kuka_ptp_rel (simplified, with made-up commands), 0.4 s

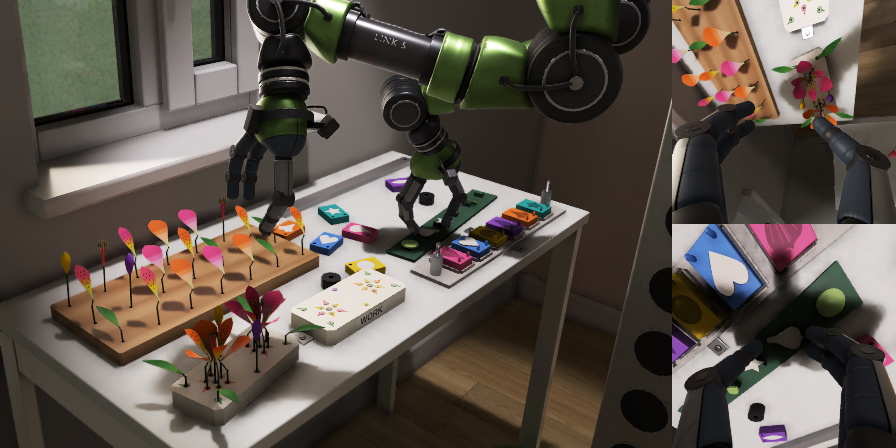R joints -39 6 64 -13 -108 -20, 346 -37 38, 0 0 -100, 52 86 0, 47, tips 0 -33 146, 12 32 147, -12 32 147. L joints 30 -14 117 -32 -112 -55, 317 422 221, 24 14 -96, -92 35 -18, 64, tips 0 41 146, 12 -40 147, -12 -40 147. Torso joints 789. Base. Camera -318 1021 608, 58 -69 -43, -76 -65 4

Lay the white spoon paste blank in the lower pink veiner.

R: PTP_REL {A1 -0.06, A2 0.61, A3 -2.00, A4 0.12, A5 1.36, A6 0.39}
R: GRIP(47.6)
L: PTP_REL {A1 0.04, A2 -0.07, A3 0.08, A4 0.01, A5 0.03, A6 -0.03}
L: GRIP(64.3)
